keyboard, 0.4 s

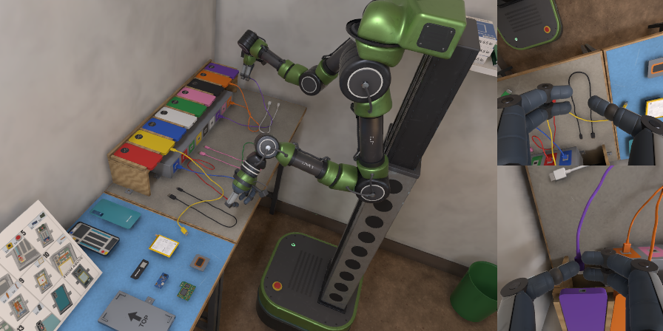R 78 930 1632, -5 100 6, -35 3 -94, 3, tips 0 -9 129, 12 10 131, -12 10 131. L 55 941 822, -7 100 2, -67 -3 -74, 18, tips 0 18 129, 12 -17 131, -12 -17 131. Base. Camera 1063, 6 68 73, 100 -9 0

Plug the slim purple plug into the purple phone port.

R> a9 f2 w4 x3 thumb 0 2 -2 index 0 -2 -1 middle 0 -2 -1 L> x1
